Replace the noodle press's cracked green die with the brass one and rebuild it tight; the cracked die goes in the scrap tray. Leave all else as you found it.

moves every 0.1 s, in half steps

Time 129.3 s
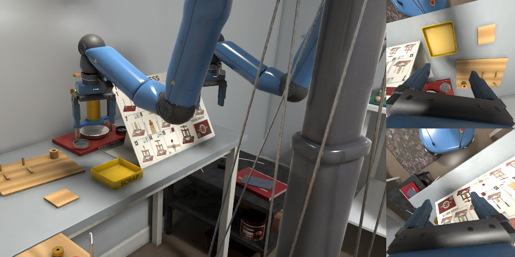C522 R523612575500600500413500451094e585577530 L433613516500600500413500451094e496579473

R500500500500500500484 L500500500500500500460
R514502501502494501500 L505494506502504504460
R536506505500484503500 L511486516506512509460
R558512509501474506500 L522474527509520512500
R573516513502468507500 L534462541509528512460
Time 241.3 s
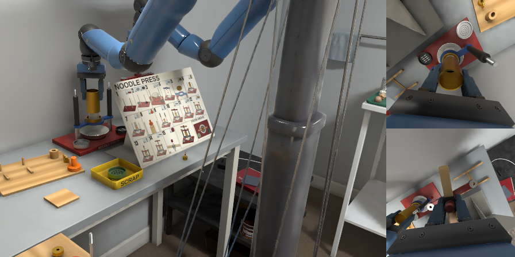C522 R452587623489598518585500553027e522564579 L416613582500600500401500489050e465558518

L502542499
L502528499
L502514499
L501504497
hold
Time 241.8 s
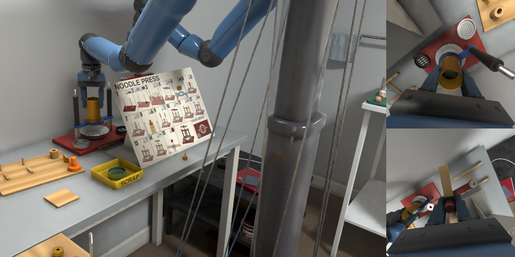C522 R452587623489598518585500553027e522564579 L416621582500600500401500489050e465559518

L502496499
hold
hold
L502498499500500500522
hold
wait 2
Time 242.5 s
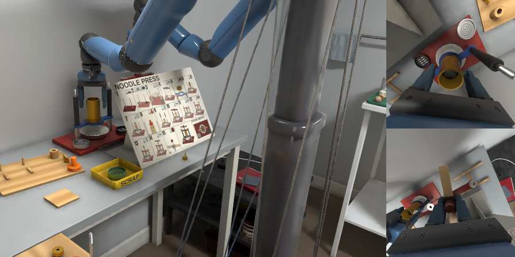C522 R452587623489598518585500553027e522564579 L416621582500600500401500489072e465558518

hold
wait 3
L501476497
L501452495500500500466
L511436480
L519436457
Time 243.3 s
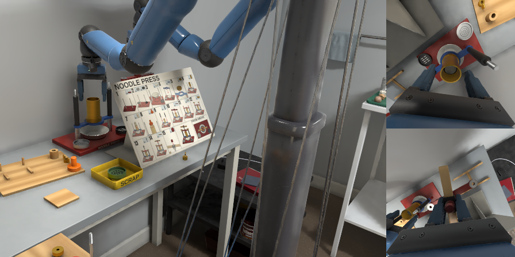C522 R452587623489598518585500553027e522564579 L417612580500600500401500489072e466560516

L523468429
L522510406
L510540399
L495552401
L488556405
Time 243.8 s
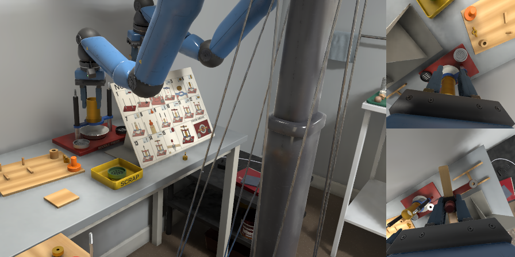C522 R452587623489598518585500553027e522564579 L420615556500600501401500489038e474572499

L488558408
L488560408
L488558408
L488556408
L490556411
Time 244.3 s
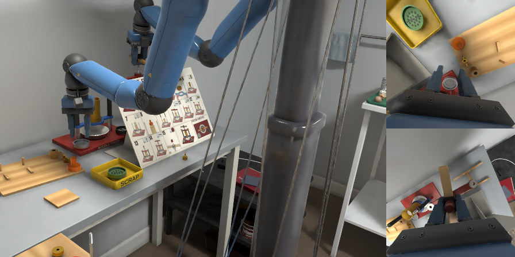C522 R452587623489598518585500553027e522564579 L416631530500600501401500489038e482578484

L492546426
L492534447
L496518473
hold
hold
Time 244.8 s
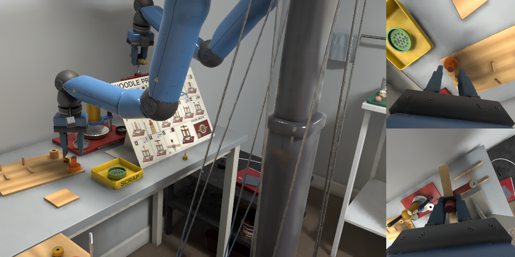C522 R452587623489598518585500553027e522564579 L415640518500600501401500489038e485580479

hold
hold
hold
hold
L502510499
L501524497500502500500
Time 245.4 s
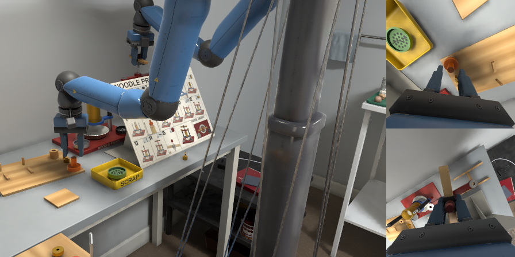C522 R452587623489598518585500553027e522564579 L415641518500600500401500489038e485580479

L501528497
L499526498
L500516500
hold
hold
L502498499498500501462
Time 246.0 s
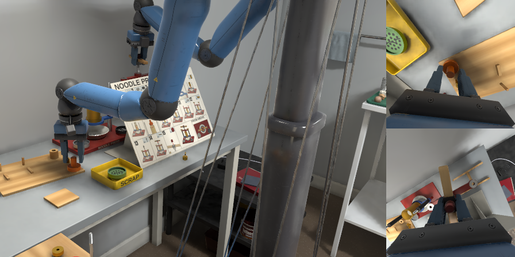C522 R452587623489598518585500553027e522564579 L415646518500600500401500490038e485580480

hold
hold
hold
hold
hold
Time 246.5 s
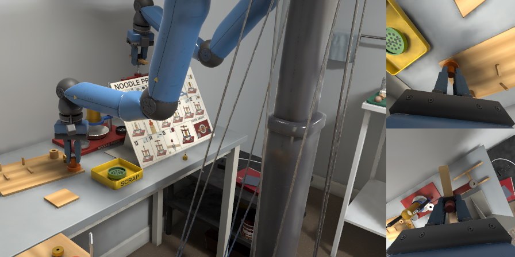C522 R452587623489598518585500553027e522564579 L415646518500600499401500490017e485580480

hold
hold
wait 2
L501484502
L502466511
L502448538
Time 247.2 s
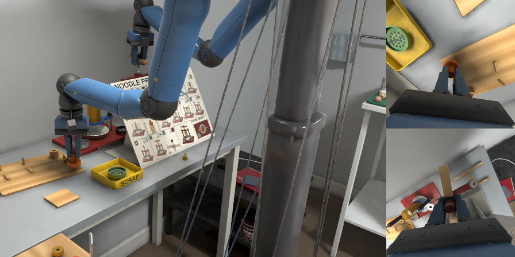C522 R452587623489598518585500553027e522564579 L415641520500600499401500490017e485580480

L501436569
L503432584
L502432587
L501430585
L503430584
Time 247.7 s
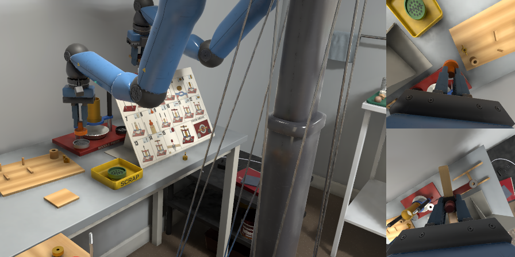C522 R452587623489598518585500553027e522564579 L415622544500600499401499490017e477576491

L503432584
L503430584
L504430586
L504436586
L501450590
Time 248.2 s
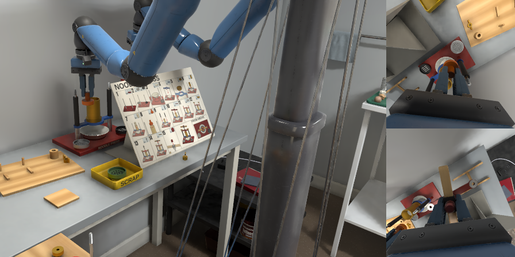C522 R452587623489598518585500553027e522564579 L416604568500600499401500490017e468566508

L502468591
L504492570
L502510543
L501512518
hold
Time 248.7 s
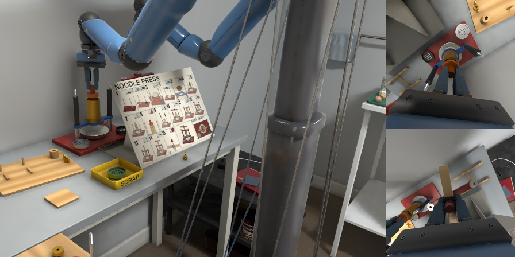C522 R452587623489598518585500553027e522564579 L416604582500600499401500490017e464557519

hold
hold
L500498500
hold
hold
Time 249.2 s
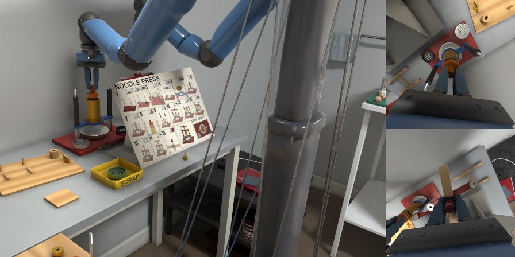C522 R452587623489598518585500553027e522564579 L416603582500600499401500490017e464557519

hold
L502502499502500499500
L501506502
L500510500
L502514499
L502520499
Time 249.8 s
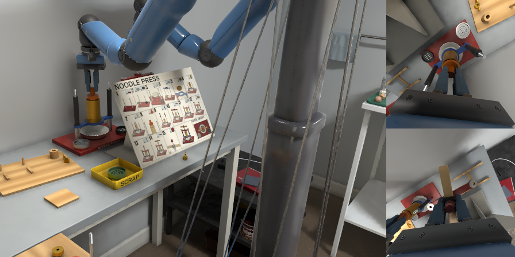C522 R452587623489598518585500553027e522564579 L416606582500600500401500490017e464558519

L500522500
L502524499
L502522499
L502514499
L500506500
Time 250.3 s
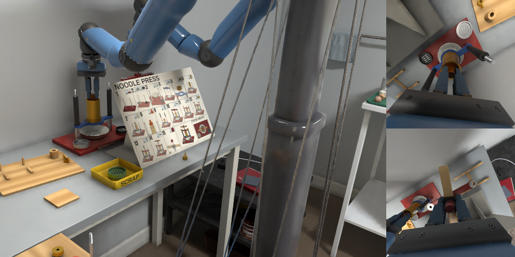C522 R452587623489598518585500553027e522564579 L416612582500600500401500490017e465558518

hold
hold
L502500499500500500521
hold
hold
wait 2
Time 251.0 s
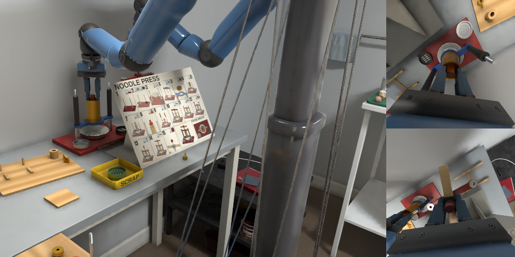C522 R452587623489598518585500553027e522564579 L416612582500600500401500490025e465558519

hold
hold
hold
R488490484 L503482485500498500500
R471484466 L503468466500494500500
R454480446 L506478431500492500500
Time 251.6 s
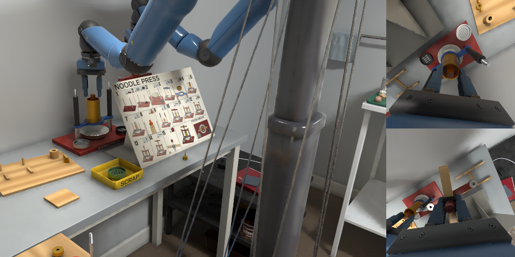C522 R449586620489598518585500553027e520563578 L416609579500600500401500488038e466560516

R443476429 L507494401500490500500
R436480422 L505510390500488500500
R434486423 L500524393500488500500
R436494426 L489548407500488500500
R437496428 L478570423500488500500
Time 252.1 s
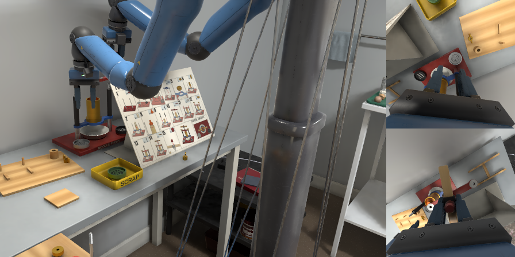C522 R431583600489598518585500553027e509557570 L416614551500600501403500477038e473573497

R435496429 L472582436499490498500
R436496431 L468586442498490501500
R450496441 L467586443498488501500
R466496457 L467582443500490500500
R482496478 L472568452501492502500
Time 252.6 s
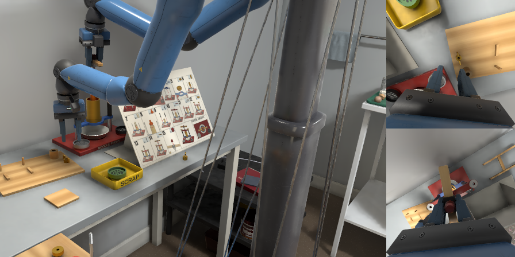C522 R416583583489598518585500553027e499548563 L407638535501600500406501467038e473575490

L482552464499492503500
R503494501 L492528482
hold
L500498500500500500500
hold
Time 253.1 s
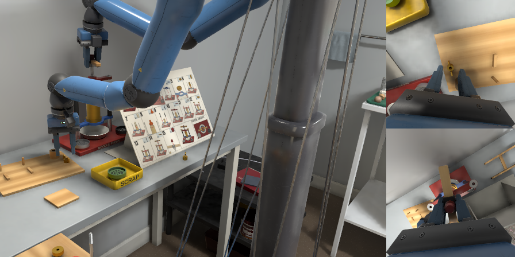C522 R416583582489598518585500553027e499547562 L405645530500600500407500464038e472575488

hold
hold
hold
hold
hold
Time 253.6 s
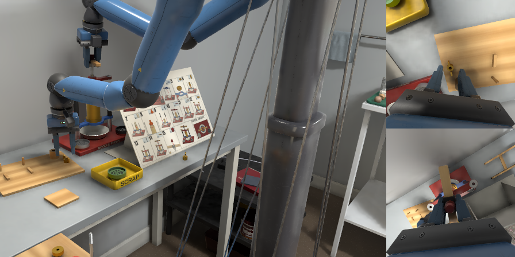C522 R416583582489598518585500553027e499547562 L405645530500600500407500464038e472575488

hold
R502500499500502500500
R503504498
R503508498
R501512497
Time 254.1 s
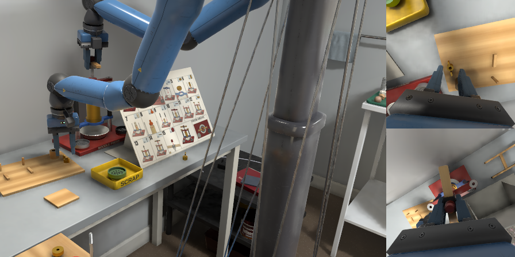C522 R416584582489598518585500552027e499548562 L405645530500600500407500464038e472575488

R502514499
R502516499
R502516499
R502514499
R502508499
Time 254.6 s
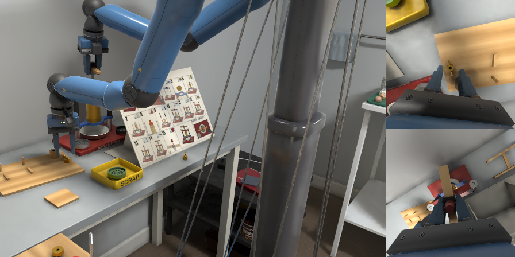C522 R416589582489598518585500552027e500549562 L405645530500600500407500464038e472575488

R502502499
hold
hold
R502504499
R502510499
R500512500
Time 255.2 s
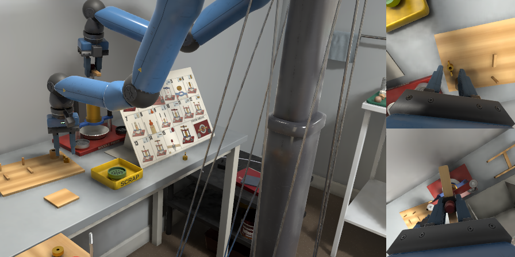C522 R416591582489598518585500552027e500550562 L405645530500600500407500464038e472575488

R500512500
R500514500
hold
hold
hold
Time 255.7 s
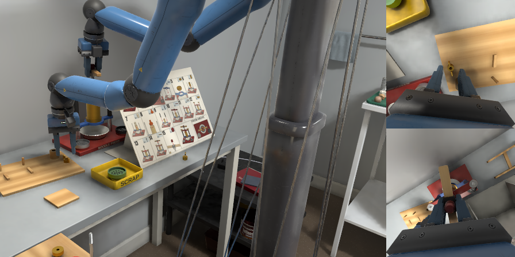C522 R416591582489598518585500552027e500549562 L405645530500600500407500464038e472575488

hold
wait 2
R498506497
R497500495
R499500498
R504494502
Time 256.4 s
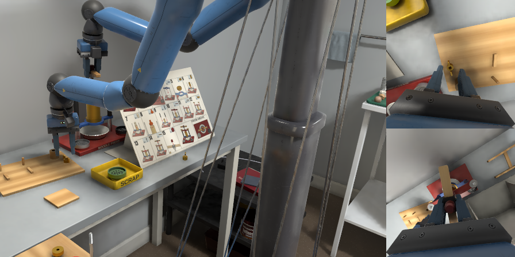C522 R416592582490598518585500552027e500549562 L404645530500600500407500464038e472575488

R507494505
R507494505
R500496504
R495498503
R497498499
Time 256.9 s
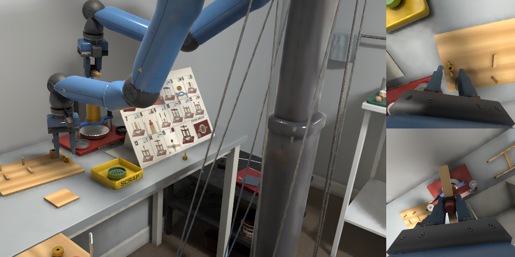C522 R416592582490598517585500552027e500549562 L405645530500600500407500464038e472575488

R502498496
R508498493
R508496493
R503498498
R501500502
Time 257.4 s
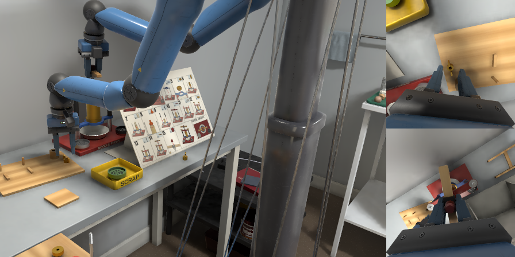C522 R416592582489598518585500552027e501550562 L405645530500600500407500464038e472575488

R499502503
R500504500
R500502500
hold
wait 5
R500500500500500500521
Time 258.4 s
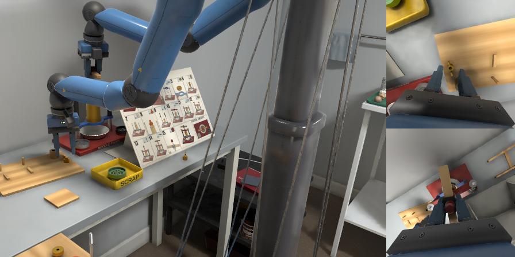C522 R416593582489598518585500552027e500550562 L405645530500600500407500464038e472575488

hold
hold
L500500500
hold
hold
R502500499
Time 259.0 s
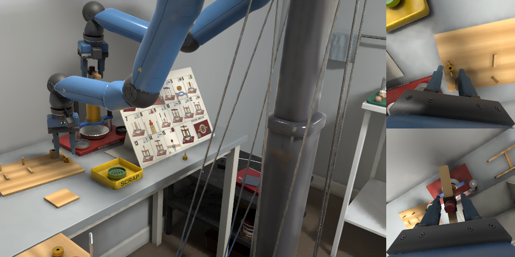C522 R416593582489598518585500552048e500550562 L405645530500600500407500464038e472575488

hold
hold
hold
R498486501501502509500
R497468499501504518500
R506446494501508518500
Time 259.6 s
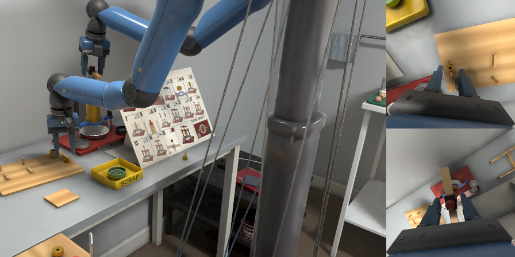C522 R416588582482597518586507550048e503552562 L404645530500600500407500464038e472575488

R520430486497512515488
R549448469495518515500
R577478453492520514500
R592494444492520514500
R596498442489520513500
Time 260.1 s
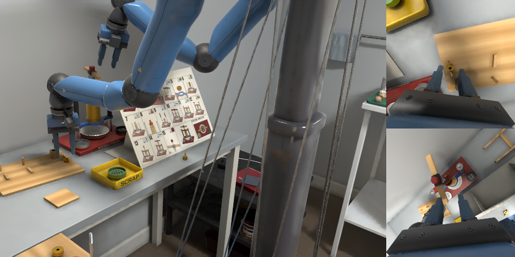C522 R433579571470594517591523534036e516565558 L405645530500600500407500464038e472575488

R596502442486520513500
R595508445486520513500
R592524451486522508500
R589544458484522500500
R582568470486522492500
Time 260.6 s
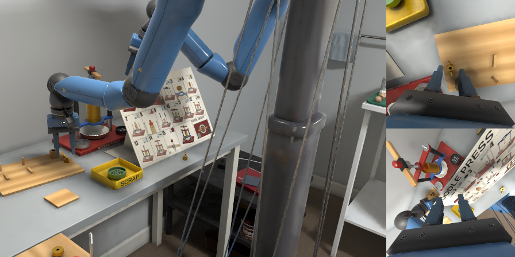C522 R459585558466594511594532512036e540577553 L405645530500600500407500464038e472575488

R573584483487522486500
R569590487488520484500
R567592488488520484500
R567592488489522485500
R566590489492522486500
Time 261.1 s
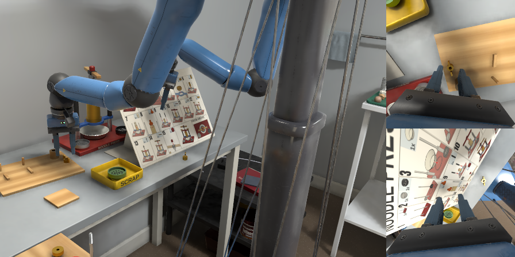C522 R478611554482598506598519489036e561582554 L405645530500600500407500464038e472575488

R566590489494520485500
R567590488493520483500
R567590488491522484500
R566588489494522485500
R561584490496520489500
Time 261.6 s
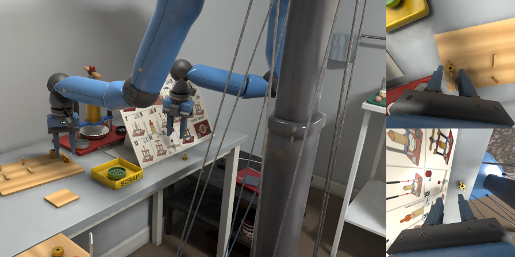C522 R496636551497600502595503468036e576582554 L405645530500600500407500464038e472575488

R557578490495520491500
R542556492497514495500
R526534497499508498500
R511516498498504501500
hold
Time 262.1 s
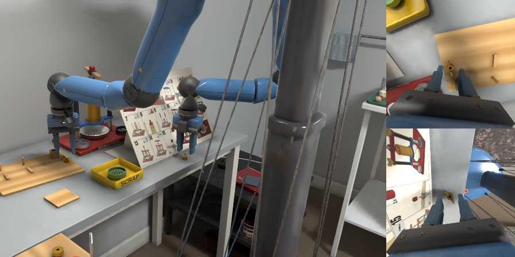C522 R504647550500600500591500459036e584581555 L405645530500600500407500464038e472575488

hold
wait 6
R498500501
hold
hold
hold
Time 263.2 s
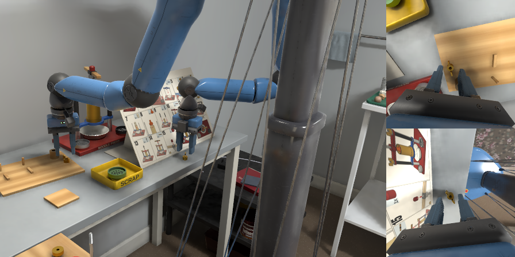C522 R504647550500600500591500459036e583581555 L405645530500600500407500464038e472575488

R500512500500502500500 L500512500
R498524501 L501526502
R498530501500502500500 L501530502500498500500
R498528501500504500500 L500528500
R497516499 L502516499
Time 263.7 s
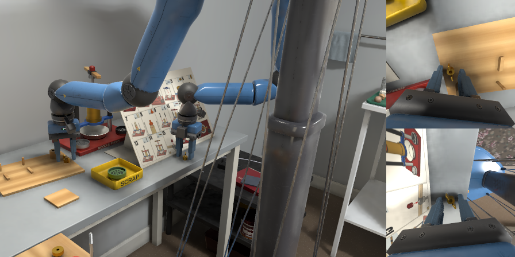C522 R503653550500600500590500457036e582581555 L405651530500600500407500463038e471574489

L502504499
hold
R502498499500500500464 L502500499500500500462
hold
L500500500
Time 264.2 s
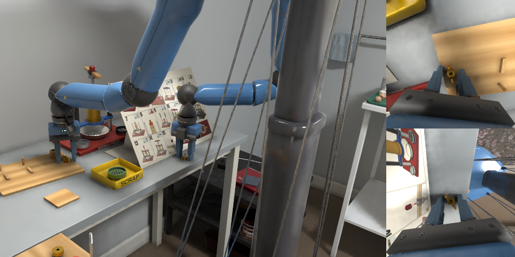C522 R503654550500600500590500457027e582581555 L405652530500600500407500463033e471574489

hold
hold
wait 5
L498500501
hold
hold
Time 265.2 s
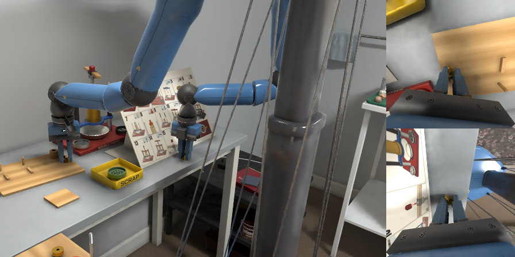C522 R503654550500600500590500457016e582581555 L405652530500600500407500463016e471574489

hold
R497476502500496500500 L501484502500498500500
R490450506500492500500 L500470504500494500500
R478426513500482504500 L501456513500482500500
R464408518502470511500 L500448523500470500500
